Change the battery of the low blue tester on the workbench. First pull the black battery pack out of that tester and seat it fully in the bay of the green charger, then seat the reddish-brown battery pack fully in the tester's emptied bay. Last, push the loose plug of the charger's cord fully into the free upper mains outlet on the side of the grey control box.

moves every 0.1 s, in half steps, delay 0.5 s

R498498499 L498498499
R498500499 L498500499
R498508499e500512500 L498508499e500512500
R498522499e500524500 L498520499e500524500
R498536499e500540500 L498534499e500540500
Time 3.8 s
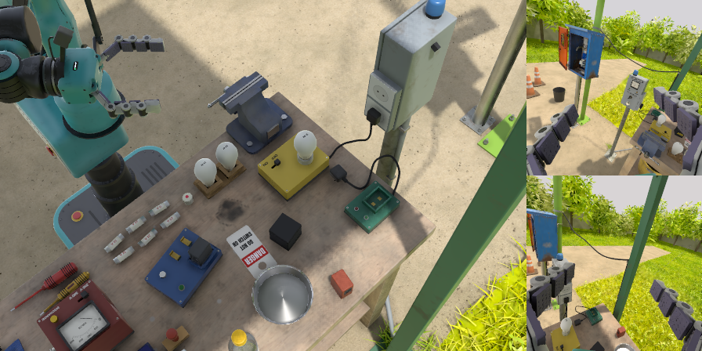C560 R446684405600508503503501400116e364677508 L414710606596512474482457412116e308669534

R498546499e500548500 L498546499e500548500
R498558499e500552500 L498558499e501552504
R498562499e500552500 L498562499e503552505
R498560499e500552500 L498558499e501552504
R498554499e500552500 L498552499e501552502
R498548499e500552500 L498546499e499552498
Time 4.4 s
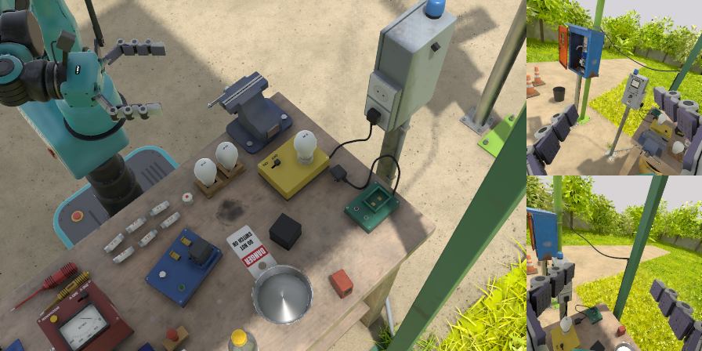C560 R446689405600508503503501400116e364682508 L414716606596512474482457412116e308675534

R498548499e500552500 L498548499e500552500
R498546499e500552500 L498546499e499552498
R498550499e500552500 L498550499e500552500
R498548499e500552500 L498548499e499552498
R498550499e500552500 L498548499e500552500
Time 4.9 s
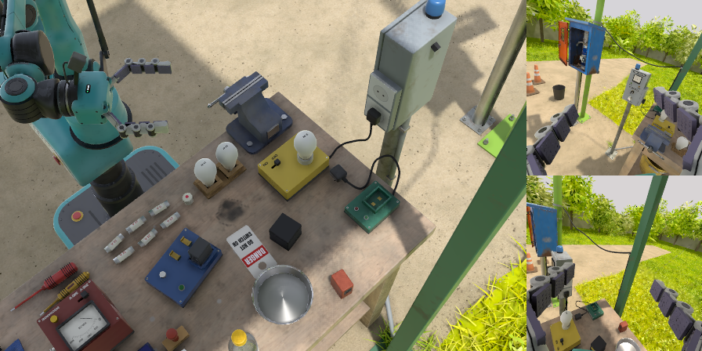C560 R446702405600508503503501400116e364693508 L414729606596512474481457412116e309686534

R498550499e500552500 L498548499e500552500
R498550499e500552500 L498550499e500552500
R498548499e500552500 L498550499e500552500
R498546499e500552500 L498548499e500552500
R498550499e500552500 L498548499e500552500
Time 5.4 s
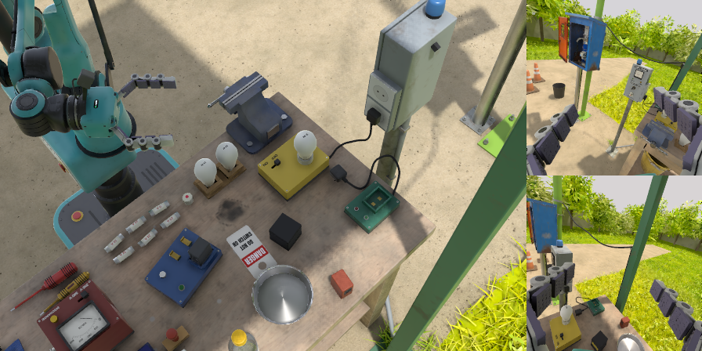C560 R446713405600508503503501400116e364704508 L414739606596512474481457412116e308697534

R496548499e500552500 L498546499e499552498
R498550499e500552500 L498548499e500552500
R498546499e500552500 L498544499e499552498
R498538499e500552500 L498538499e497552495
R498526499e500542500 L498526499e497542495
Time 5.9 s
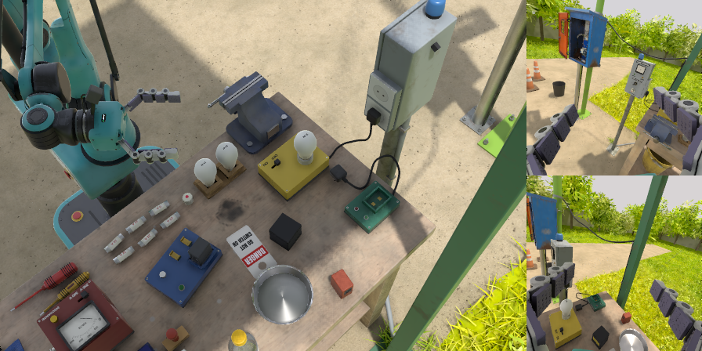C560 R446723405600508503503501400116e364715508 L414750606596512474481457412116e308708534

hold
hold
hold
hold
hold
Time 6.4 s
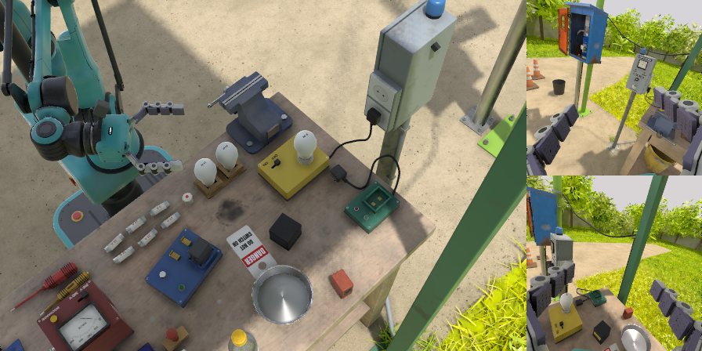C560 R446733405600508503503501400116e364726508 L414760606596512474481457412116e308718534

R497502497
R495512495
R490530492
R481560491
R473592484502502501462
R464620481510514514500
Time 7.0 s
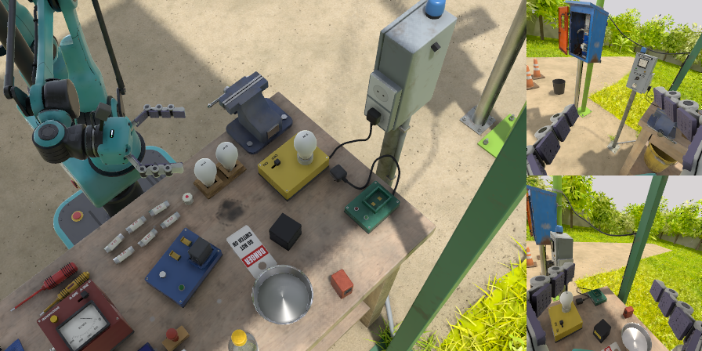C560 R446734405600508503503501400116e364727508 L414760606596512474481457412116e308719534

R458640476518526528500
R452650475524540543500
R450656476525546549500
R450658474524548552500
R454662473519546551500
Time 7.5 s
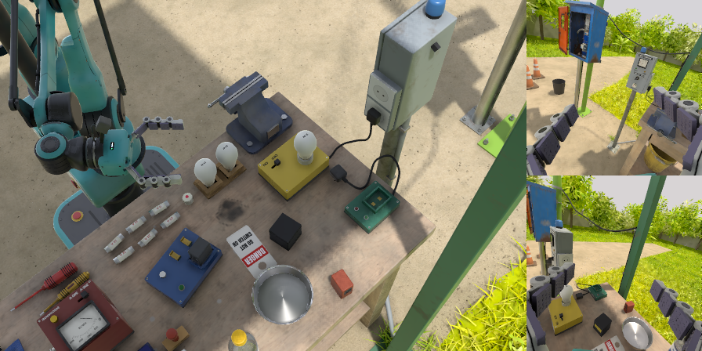C560 R442751402599511500499504400100e366726506 L414760606596512474481457412116e308719534

R463662470513544550500
R471662468506540546500
R484648471500532541500
R495630472494524533500
R503598479492516525500
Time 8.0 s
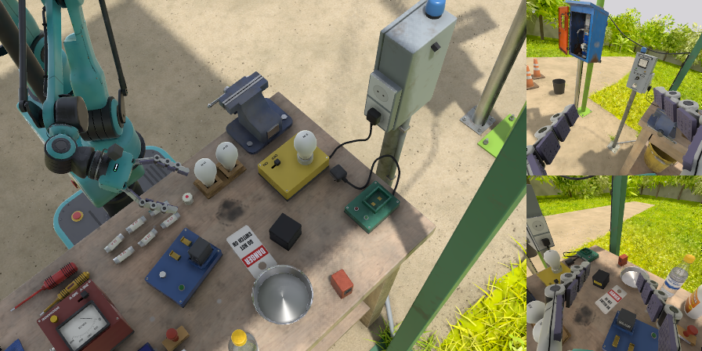C560 R433781398588541477468515406078e365730514 L414760606596512474482457412116e308719534

R504566484492510517500
R502534491
hold
R499502498501500502500
hold
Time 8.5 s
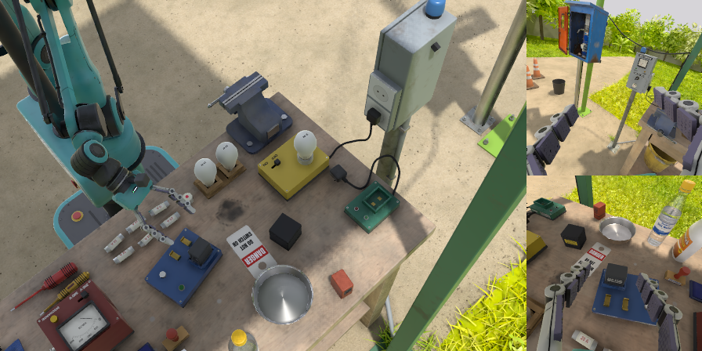C560 R430811392567562459446504416078e359727507 L414760606596512474481457412116e308719534

hold
hold
hold
hold
R498496499
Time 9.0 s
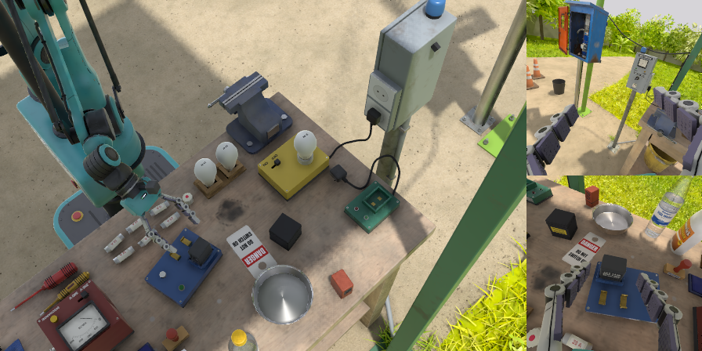C560 R431816391564564457444500417078e359725502 L414760606596512474481457412116e308719534

hold
hold
R498498499
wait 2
R501502498500500500494
R505506495
R512514491
R517522487
R525532483
R528538480
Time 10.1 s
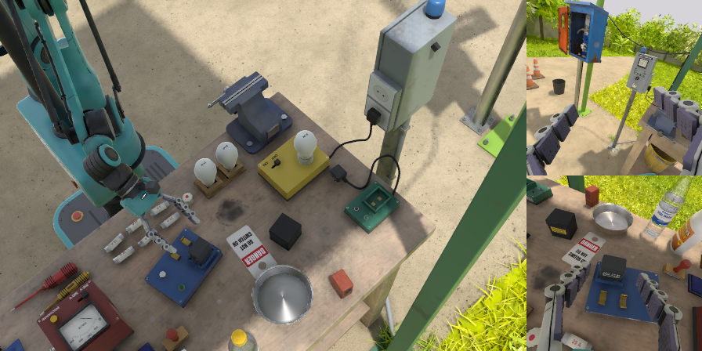C560 R431816391563564457444500417078e359725502 L414760606596512474481457412116e308719534

R528538480
R524534481
R517524487
R510516491
hold
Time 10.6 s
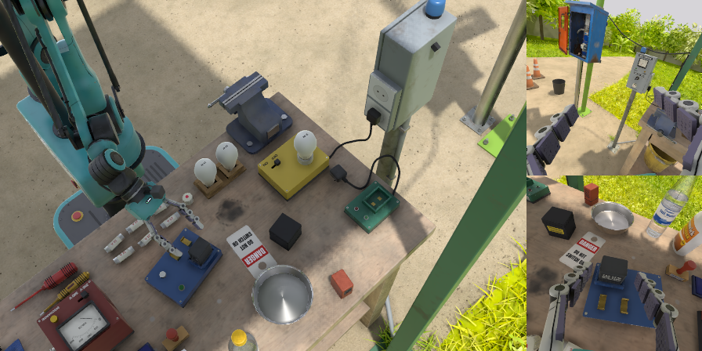C560 R434820389564564457444500417072e362721491 L414760606596512474481457412116e308719534

R501502498
hold
R498498499502498499462
hold
R498496499500500500500
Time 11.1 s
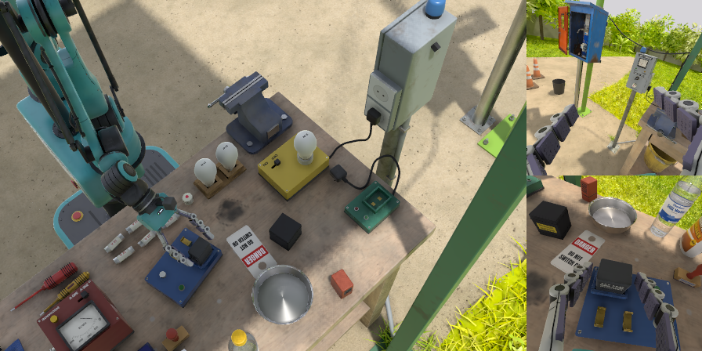C560 R439827385563564457444500417072e367719479 L414760606596512474481457412116e308719534

hold
hold
hold
hold
hold
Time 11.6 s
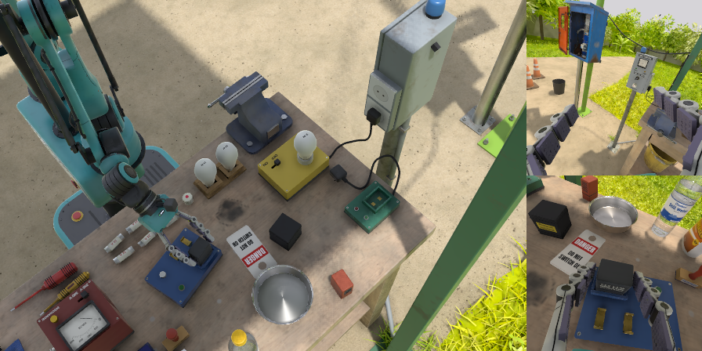C560 R439827385564564458444501417049e367719478 L414760606596512474481457412116e308719534

hold
R496496501
hold
hold
R498496501
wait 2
R498492501
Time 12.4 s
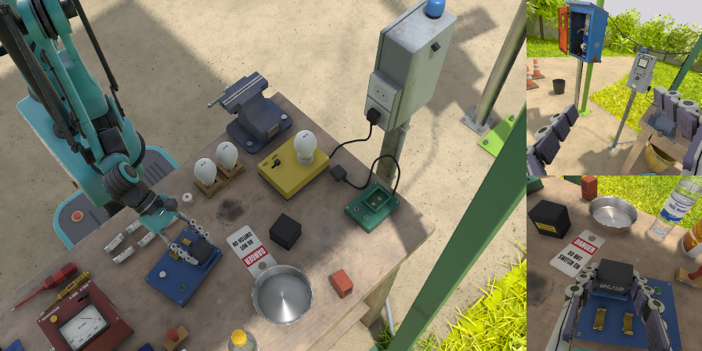C560 R439827385563564457444500417049e367719478 L414760606596512474482457412116e308719534

R498486499
R498476501
R500464500
R501454502
R505448503497496503500
R509448504483480515500
R514452505466460529500
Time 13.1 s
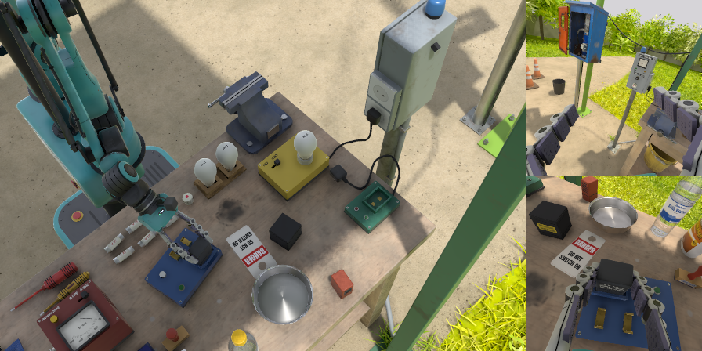C560 R439825385563565457444500417049e366720481 L414760606596512474482457412116e308719534

R518458506454446539500
R522464507453442541500
R525468508454442539500
R529472509456442536500
R532474512458442536500
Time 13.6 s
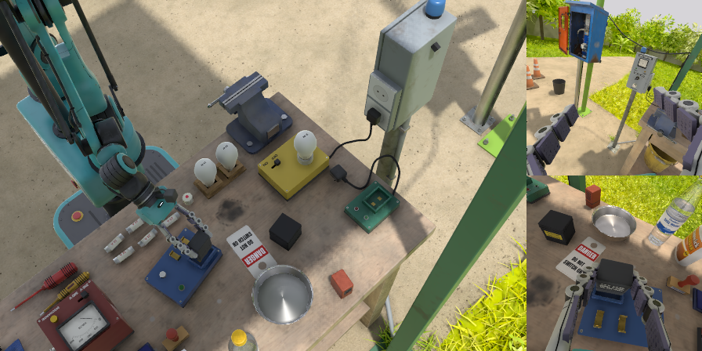C560 R441816386562566458452489413049e361722491 L414760606596512474482457412116e308719534

R535476514458442536500
R538476513457442534500
R541476514459440533500
R543476516459440532500
R545478515459440532500
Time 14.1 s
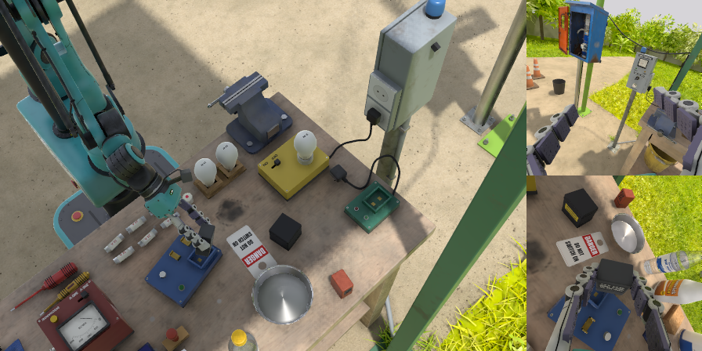C560 R447809388559571461505449414049e357722493 L414760606596512474482457412116e308719534

R548480516459440532500
R550480518459438532500
R552480517461438531500
R553480519460438529500
R555482519458438530500
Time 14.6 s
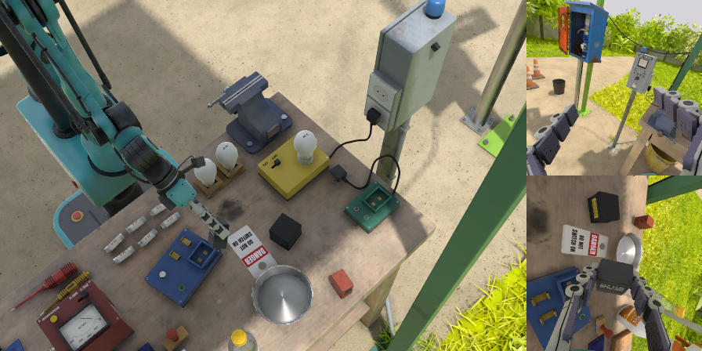C560 R456806391557574464547435441049e356722489 L414760606596512474482457412116e308719534

R557482520458438528500
R559484520458438528500
R559484520460438527500
R561484521460438527500
R561484521458438528500
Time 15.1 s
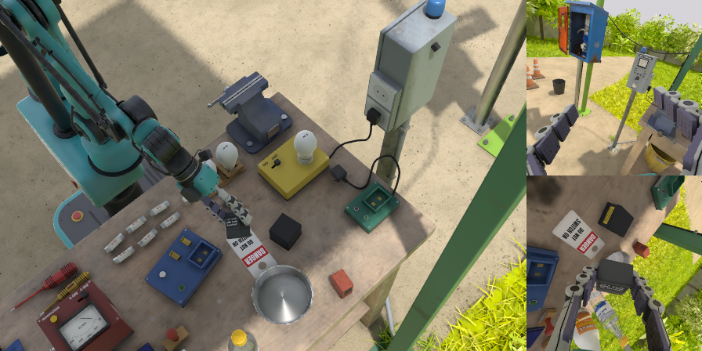C560 R467802395555577467579439490049e358721484 L414760606596512474482457412116e308719534

R562486523458438528500
R562486523458438528500
R564488523458438528500
R566488522457438526500
R566488522457438526500
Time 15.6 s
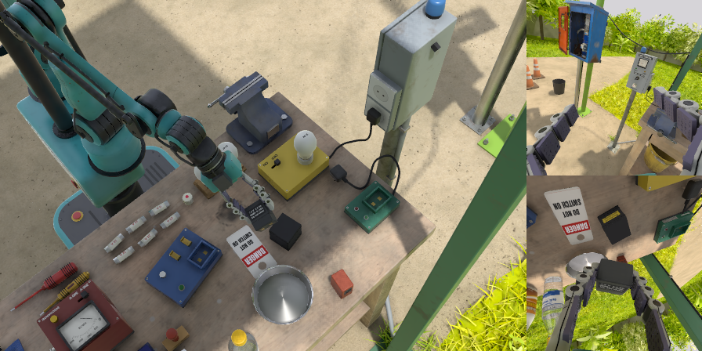C560 R482800400553578468581465548049e363719477 L414760606596512474482457412116e308719534

R566488522457438526500
R566490522457438526500
R566490524457438526500
R566490524455438526500
R566490524455438526500
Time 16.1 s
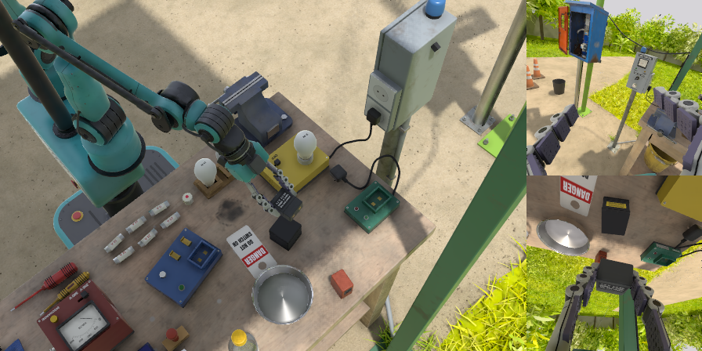C560 R495798404552579467557497582049e371719472 L415760606596512474482457412116e308719533

R564492523455440526500
R564494523456440528500
R563494521456440528500
R564494523454440529500
R561496521454442529500
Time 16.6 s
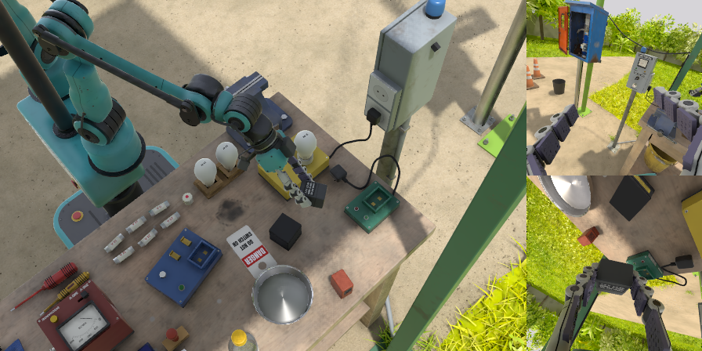C560 R509797409551579465512534593049e381720468 L415760606596512474482457412116e308719533

R559496522454442529500
R557496520454442529500
R555498521454442529500
R553498519452444529500
R552500517452444529500
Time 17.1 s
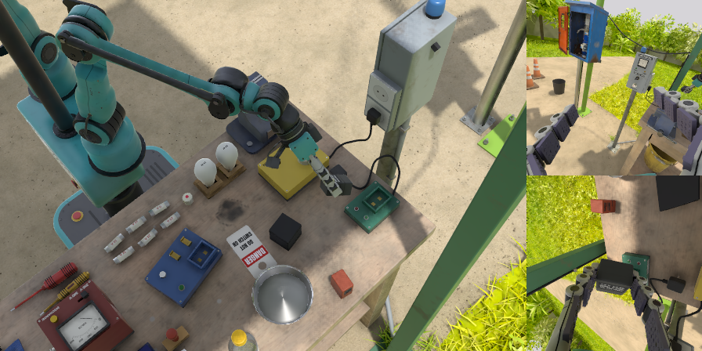C560 R524797413550577461464559572049e392722466 L415760606596512474482457412116e308719533

R550500518452444531500
R546500517453446533500
R543502516451446534500
R539502515451446534500
R537504513449448534500
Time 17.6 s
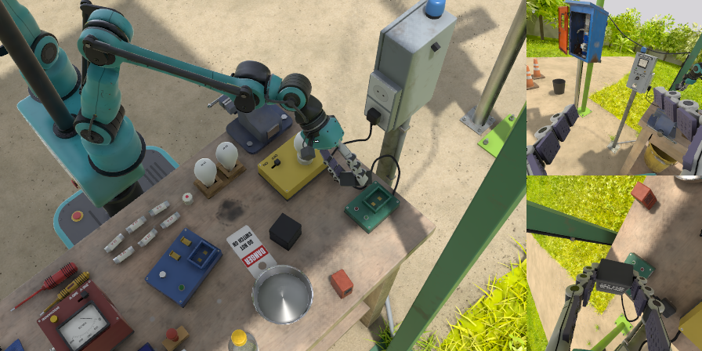C560 R536798417550574456428564527049e402726466 L415760606596512474482457412116e308719533

R532506512449448536500
R527508509446448539500
R523508508447446541500
R519508508453454535500
R514508505465466526500
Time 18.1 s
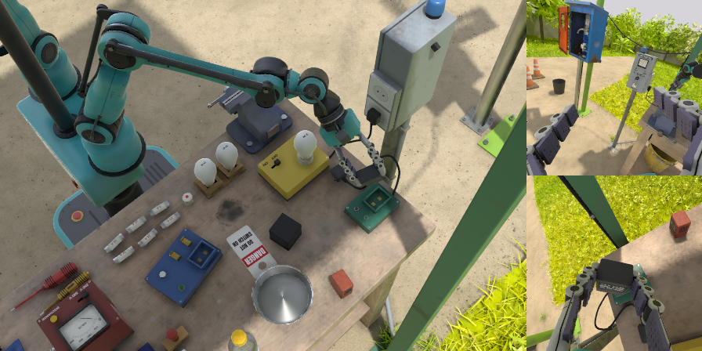C560 R546799420550570450414544475049e411729467 L415760606596512474482457412116e308719533

R509506504479482516500
R505504503
hold
R499498502
hold
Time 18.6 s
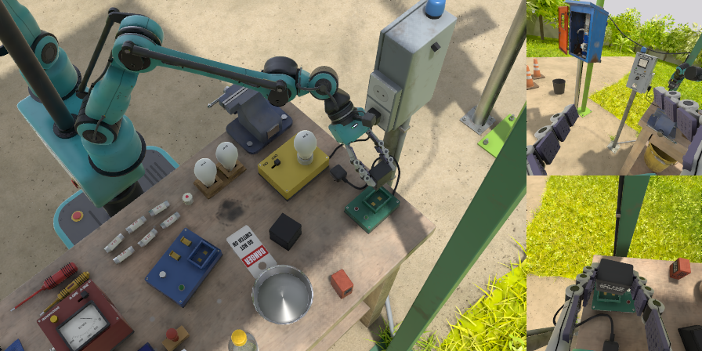C560 R552802422551565443424503435049e417733468 L415760606596512474482457412116e308719533

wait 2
R496506499
R496518499
R498542499
R499560498500498500500
R499574498
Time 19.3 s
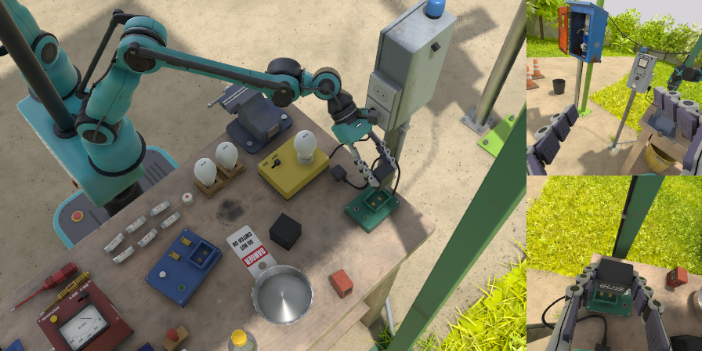C560 R553803422550565443425500434049e418734468 L415760606596512474482457412116e308719533

R498574499
R496564499
R496550501
R496536501
R496528501
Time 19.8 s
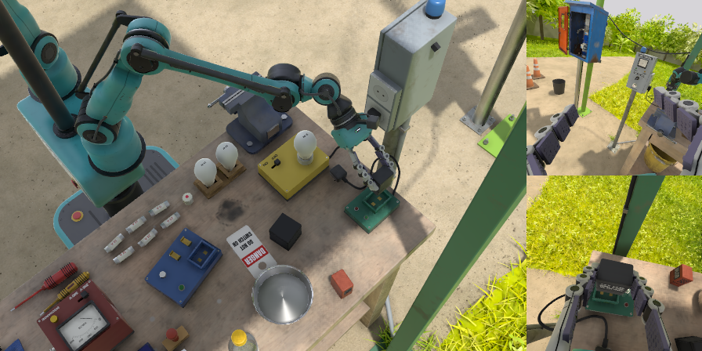C560 R553811422551564443425500434049e422736468 L415760606596512474482457412116e308719533

R496524501
R496520501
R498514501
R498508501
hold
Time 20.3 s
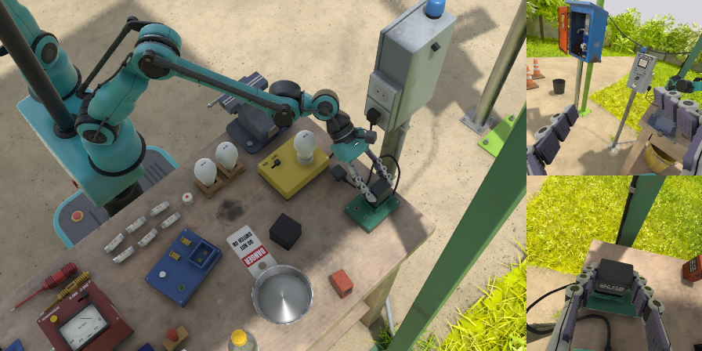C560 R553824422551564443426500433049e426739467 L415760606596512474482457412116e308719533

hold
hold
R498498501500500500523
hold
R498496501
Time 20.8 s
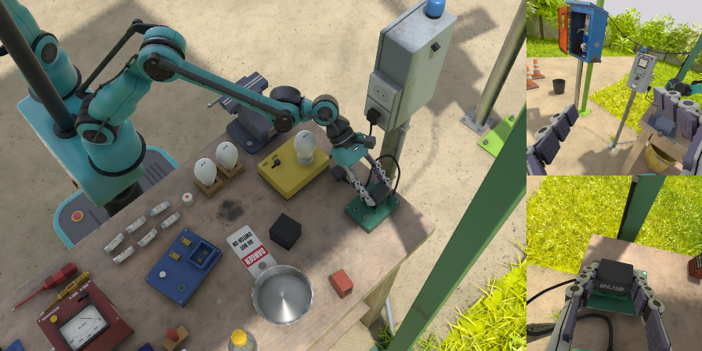C560 R553828422551564443425500433049e428741467 L414760606596512474482457412116e308719533

R498490499
R494480502 L496496501
R492468502
R489444505
R484420502
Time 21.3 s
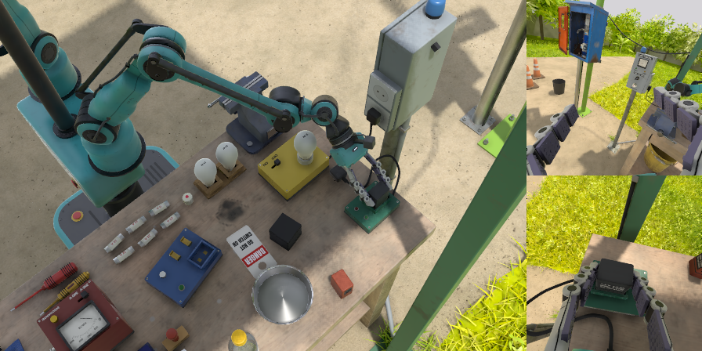C560 R553829422551564443426500433072e428741467 L415760606596512474482457412116e308719533

R472400489
R456396468500502500490
R438418436500504500500
R420448407498508501500
R410490385498514501500
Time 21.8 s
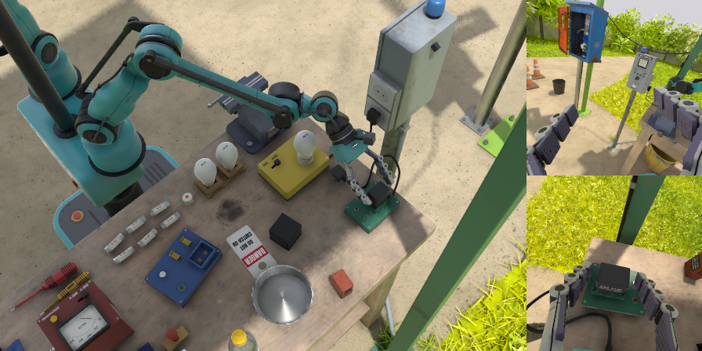C560 R551819422551565443426500433072e424738467 L415760606596512474482457412116e308719533

R409522373498518501500
R414548368500520500500
R422562367500520500500
R434564375500518500500
R446560388500516500500
